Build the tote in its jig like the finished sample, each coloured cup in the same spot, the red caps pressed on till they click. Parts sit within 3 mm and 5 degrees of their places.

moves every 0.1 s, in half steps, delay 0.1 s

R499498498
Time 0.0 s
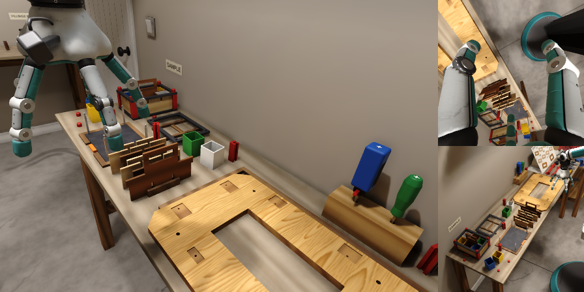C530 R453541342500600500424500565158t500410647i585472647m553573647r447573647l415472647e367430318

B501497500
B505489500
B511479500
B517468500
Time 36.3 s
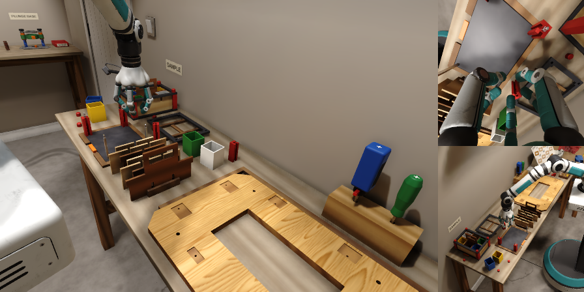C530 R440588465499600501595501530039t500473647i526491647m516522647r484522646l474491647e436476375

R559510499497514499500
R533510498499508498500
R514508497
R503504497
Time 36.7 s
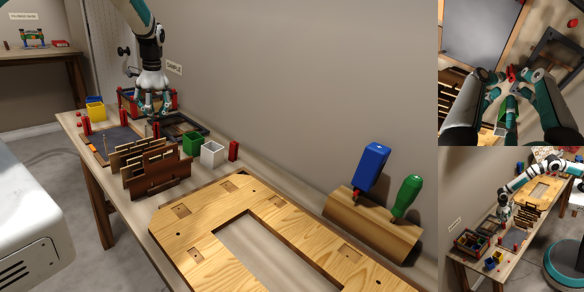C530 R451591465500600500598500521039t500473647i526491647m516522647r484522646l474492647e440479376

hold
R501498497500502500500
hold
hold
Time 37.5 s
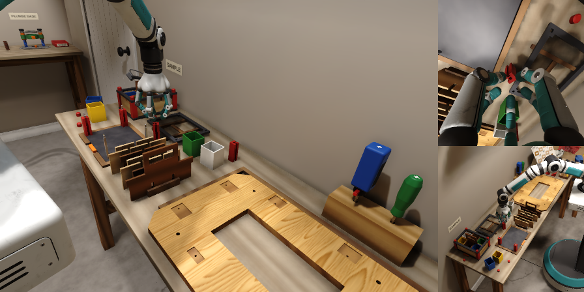C530 R451595465500600500598500520039t500473647i526491647m516522647r484522646l474492647e440481377

R499538498
R499528498
R500520496
R501508497
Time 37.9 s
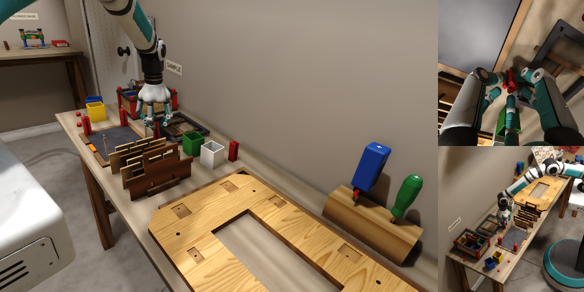C530 R451602465500600500598500520039t500473647i526491647m516522647r484522646l474492647e440485378

hold
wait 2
Rt500504500i496501500m498497500r502498500l503501500
Rt500506500i495502500m497495500r503496500l505502500
Rt500506500i495502500m497495500
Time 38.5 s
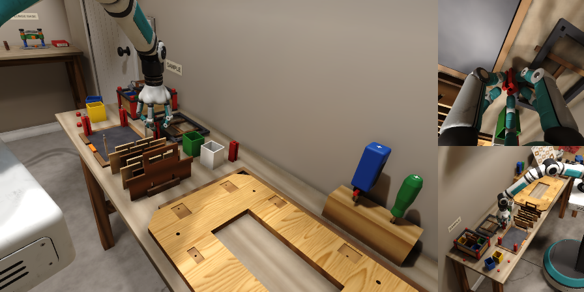C530 R451602465500600500598500520036t500475647i524492647m515521647r484521646l475492647e440485379

Rt500506500i495502500m496495500r503496500l505502500
Rt500506500i495502500m496495500r503496500l505501500
Rt500506500i494502500m496495500r503496500l505501500
Rt500501499i494502499m499499499r503496500l505502500
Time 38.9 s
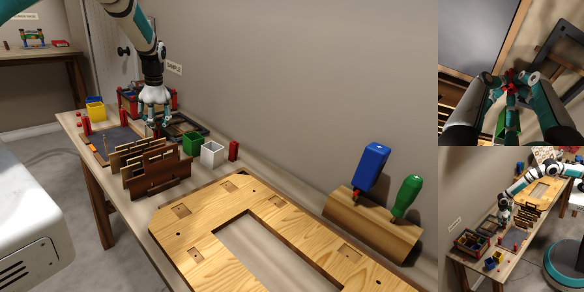C530 R451602465500600500598500520023t500482648i518494647m512516648r488517647l481494647e440485379

Rt500503498i498501499m498497498r501499499l501501499
Rt500514492i483505490m489483489r510486490l516505490
Rt500525485i470510477m480472477r518474478l530509477
Rt500532477i461512465m476465465r522468468l538512466
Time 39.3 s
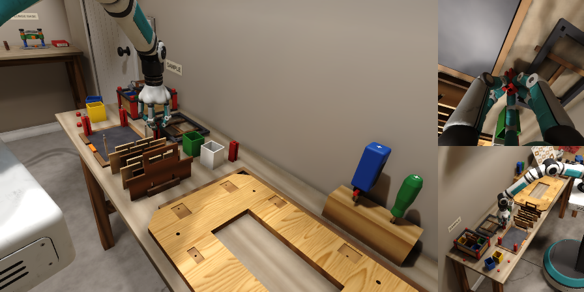C530 R451602465500600500598500520018t500483647i516495646m508515647r491514645l483495646e441485379

Ri463511466m481467468r518471472l537508469
Ri463511467m483467469r517471473l536508470
Ri463509468m484467470
R500486496m485467470
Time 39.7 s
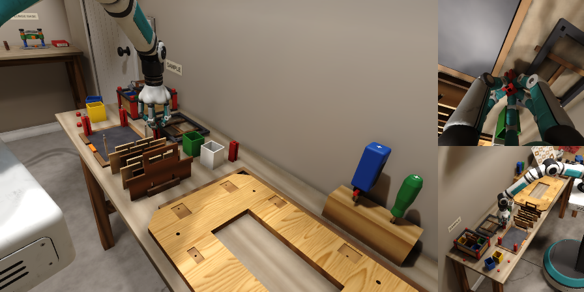C530 R451602465500600500598500520014t500483647i515497645m505513645r493513644l485496645e440485379

R500468496
R499458498
R499464498m486466470r516471474
R500478496
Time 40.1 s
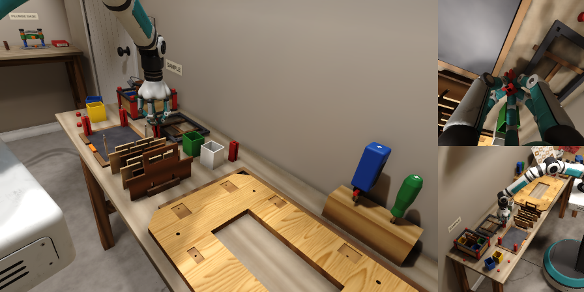C530 R451596465500600500598500520014t500483647i515497645m505513645r493513644l485496645e440481377

hold
Ri462508467m487466471r515471475l537508469
hold
hold
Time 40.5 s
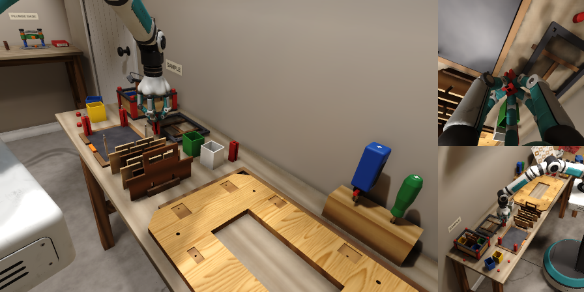C530 R451595465500600500598500520014t500483647i515497645m505513645r493512644l485496645e440481377

R499476498t500532476m488466471r514471475
R499450498
R500420496502502499500i462508466m489466472r513472476
R498404490500510500500
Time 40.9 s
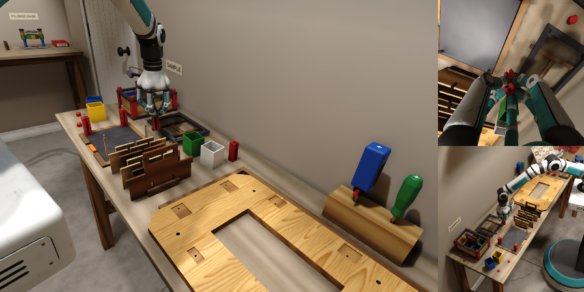C530 R451586465500600500598500520014t500483647i515497645m505513645r493512644l485496645e440476374

R493416477501534502500
R490446463503558501500i461508466m490466473r512472477
R490476457503572501500
R489490455501576504500
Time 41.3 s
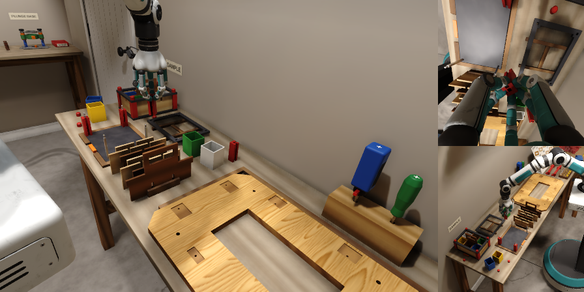C530 R449573458500600502599501483014t500483647i515497645m505513645r493512644l485496645e439464367

R489498455501574504500
R490500457501570504500i461507465m491465473r511472478
R490504463501560504500
R493508471501546502500m492465474r510472479
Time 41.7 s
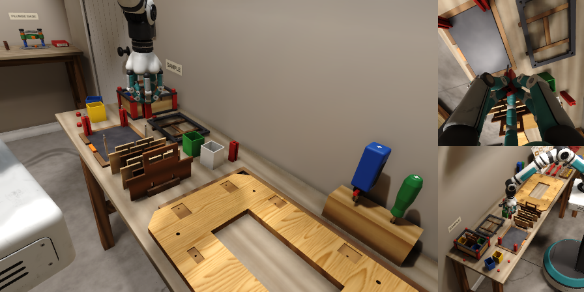C530 R447574450498600504578504437014t500483647i515497645m505513645r493512644l485496645e438458361

R495510482501528502500
R498510490500512500500t500533475m493465474
R500506496
R500502496500500500500r509473480l537508469
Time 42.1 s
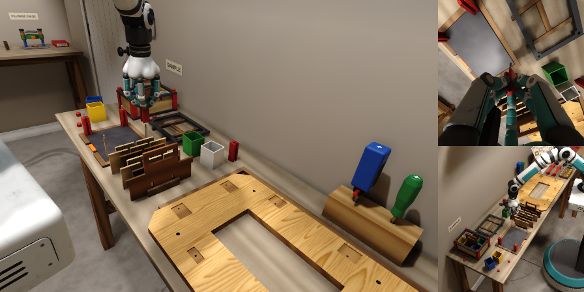C530 R447576448499600504569504427014t500483647i515497645m506513645r493512644l485496645e438457361

hold
Rm494465475
R499496498
Ri461507465m495465475r508473481
hold
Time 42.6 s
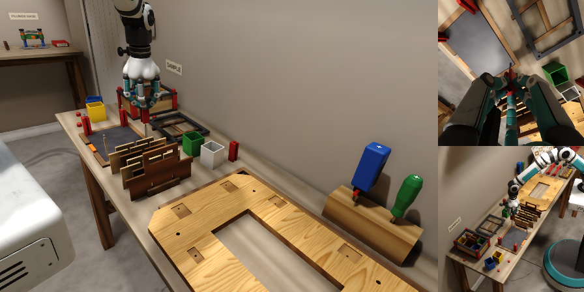C530 R447576448498600504569504427014t500483647i515497645m506513645r493512644l485496645e438457361

hold
R500500496t499533474m496465475r507473481
R500504496
R499508498502502499500i461506465r506473482l537507468
R499508498
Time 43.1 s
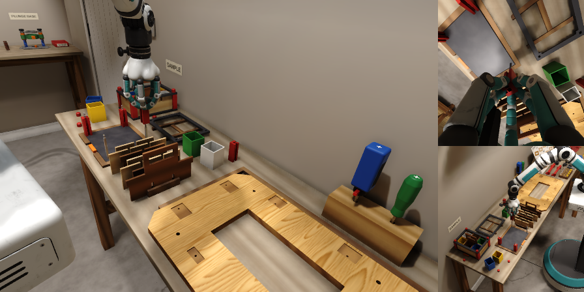C530 R447578448499600504568504427014t500483647i515496645m506513645r493512644l485496645e438457361

R499508496i461506466m497465476r506473483
R501508497
R501508497
R501508497
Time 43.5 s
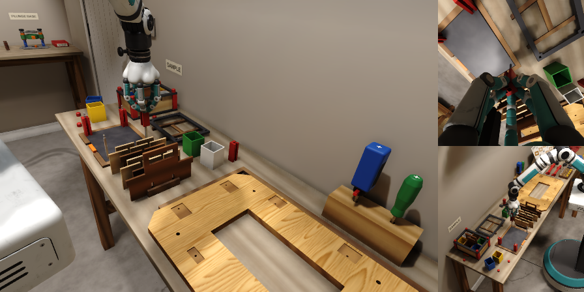C530 R447580448499600505568504427014t500483647i515496645m506512645r493512644l485496645e438458362

R499508496t499534474m498465477r505474483
R499508496
R499506498
hold
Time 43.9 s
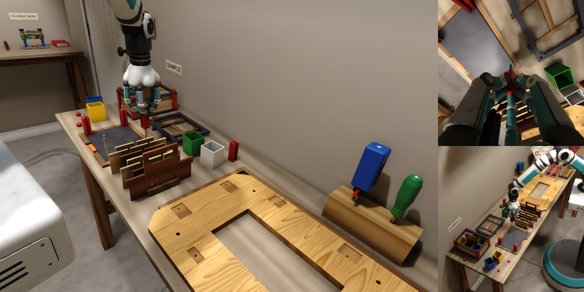C530 R446582448499600505568504427014t500483647i515496645m506512645r493512644l485496645e438459363

Rm498466477r504474483l537506468
hold
hold
R500522496
R500548496t500534473i461505465m498466478r503474484l537505469
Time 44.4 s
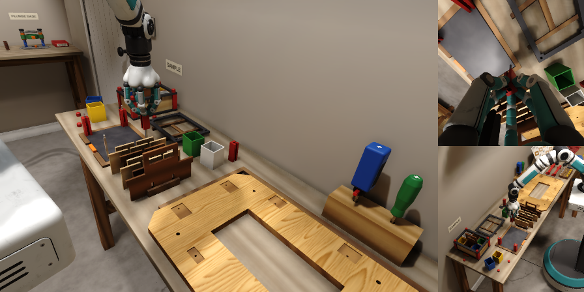C530 R446584448499600505568504427014t500483647i515496645m506512645r492512644l485496645e438460364

R501568497
R499570498
R500554496
R500532496
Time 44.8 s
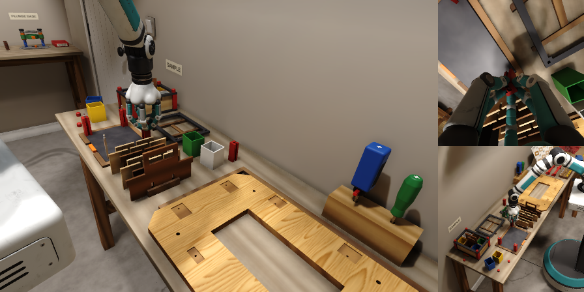C530 R446598448499600504568504427014t500483647i515496645m506512645r492512644l485496645e439467369

R501514497m499467479r502474485
hold
hold
hold
Rt500519488i477504485m496483490r503487493l521503486
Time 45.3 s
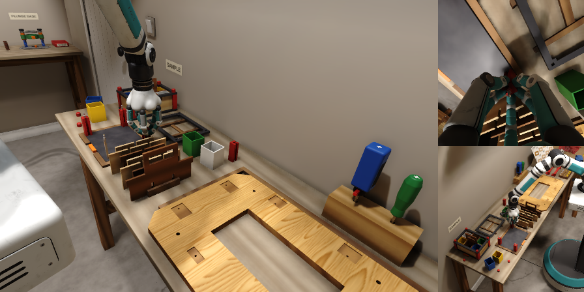C530 R447600448499600505568504427014t500483647i515496645m506512645r492512644l485495645e439469370

Rt500499500i499500500m500499500r500499500l501500500
Ri500499500m501500500r499500500l499500500
Ri500500499m501500500r499500500
Rt500501499i500500499m501500499r499500499l500500499
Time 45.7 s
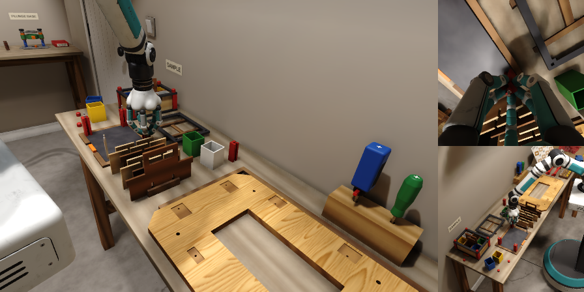C530 R447600448499600505568504427018t500479648i517495647m507514646r492513645l483495646e439468370

Rt500500499i500500499m501500499r499501499
Rt500497499i504498500m504504500r497504500l496498500
Rt500492499i509496500m509509500r493509501l491496500
Rm509508501r493508502l490496501
Rt500496500m506505501r495505502l495498501
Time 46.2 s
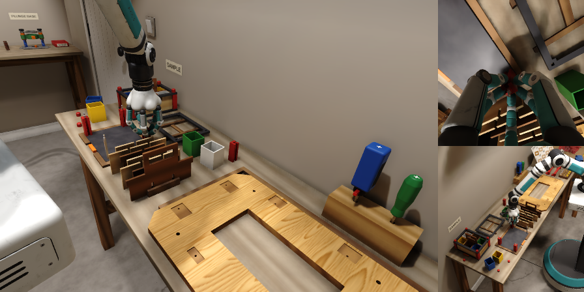C530 R447600448499600505568504427032t500474646i523493646m512519646r487519645l477493645e439468370

Ri502499501
Rt500501500
R499486498
R501464497
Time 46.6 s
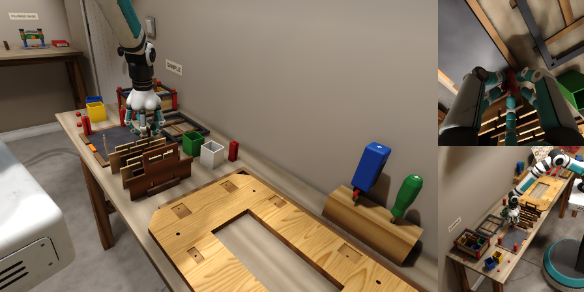C530 R447600448499600505568504427039t500472646i526491647m516522646r484522647l474492646e439468370

R521446494
R556436489498498501500
R590448485
R616474484
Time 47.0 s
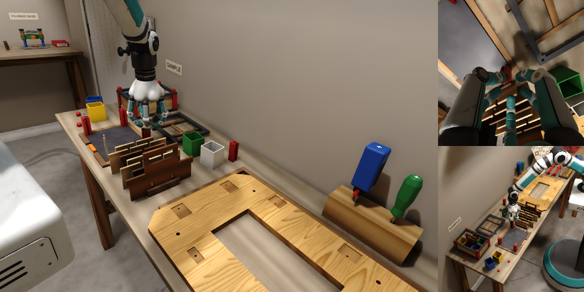C530 R454589447499600504569504427039t500472646i526491647m516522646r484522647l474492646e443462365

R630494480497498499500
R633500479
R631500480497498499500
R631498480497498499500
